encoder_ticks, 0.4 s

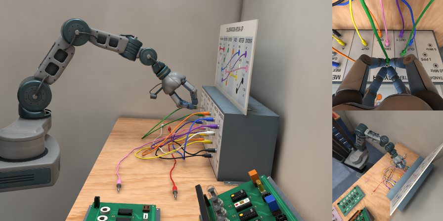R joints -74 75 25 88 17 20 -37, 701 57 182, 68 -28 -67, 71 48 52, 8, tips 0 -18 156, 19 0 156, 0 9 153, -12 0 153. Torso joints 552. Base. Camera 87 -1054 447, 40 89 -23, 92 -39 6
1209,2898,2329,3054,2239,2280,1631,8,0,-18,156,19,0,156,0,9,153,-12,0,153,552,0,0,2048

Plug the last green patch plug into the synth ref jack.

1215,2894,2337,3047,2244,2275,1635,0,0,-11,153,7,0,151,0,7,151,-9,0,152,552,0,0,2048
